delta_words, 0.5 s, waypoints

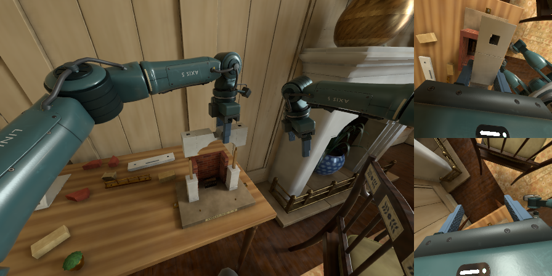R 333 285 415, 34 94 -1, -5 1 -100, 88. L 53 236 398, 1 100 -2, 31 -2 -95, 40. Base. Camera 533, 0 52 85, 100 0 0

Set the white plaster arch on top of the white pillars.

R right 0 tipaway 0 L left 2 down 11 tipaway 0 close 10 B500500500
